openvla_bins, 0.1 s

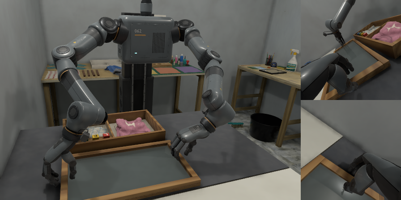R -282 253 729, 14 94 31, -94 23 -26, 34, tips 17 21 124, 26 72 125, 6 72 125, -15 72 121. L 119 203 874, -23 89 39, 92 8 38, 34, tips 17 -22 124, 26 -72 125, 6 -72 125, -15 -72 121. Base. Camera 541, 4 -93 -36

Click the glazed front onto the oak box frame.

128 130 129 128 128 128 90 128 128 128 128 128 128 128 128 128 128 128 128 128 131 129 128 128 128 91 128 128 128 128 128 128 128 128 128 128 128 128 128 128 128
